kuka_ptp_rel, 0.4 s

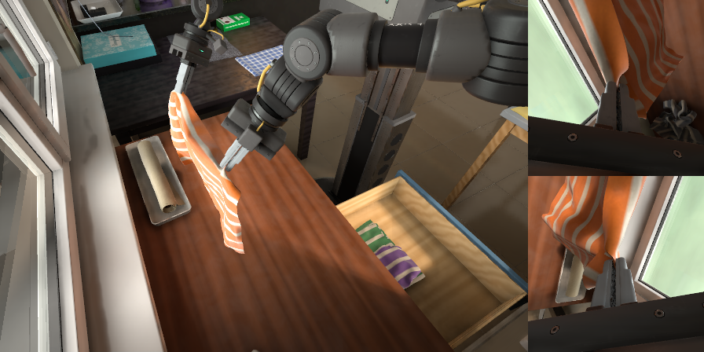R joints 90 24 -92 102 -64 -32 37, 633 -91 1176, 58 22 -78, 64 48 61, 3. L joints 97 39 -104 105 -52 -24 15, 643 212 1174, 57 -19 -80, -54 65 -54, 2. Torso joints 939. Camera 783 602 1606, -32 -57 -76, -86 51 -1

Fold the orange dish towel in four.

R: PTP_REL {A1 0.32, A2 0.29, A3 -0.64, A4 0.26, A5 0.70, A6 0.20, A7 -5.36}
R: GRIP(0.3)
L: PTP_REL {A1 0.46, A2 -0.16, A3 -0.72, A4 -0.18, A5 0.49, A6 0.41, A7 -7.06}
L: GRIP(0.0)
